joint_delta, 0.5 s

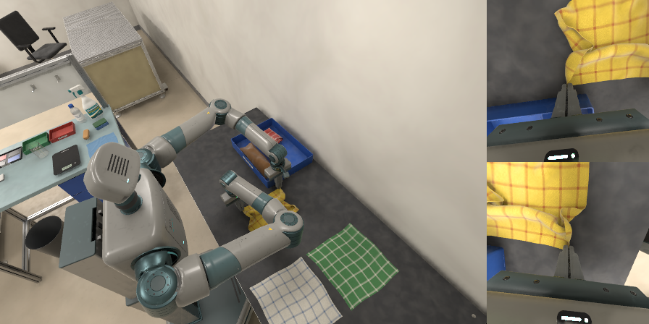R joints 76 -5 -103 108 69 -84 15, 384 148 28, 5 1 -100, -98 -18 -5, 2. L joints 85 34 -107 96 83 -71 -16, 614 188 30, 0 0 -100, -98 -18 0, 2. Torso joints 751. Base. Camera 320 -497 1150, 12 63 -77, 93 -35 -13

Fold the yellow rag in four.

R500502500502500500499498 L500498501499500499501498 B500500500
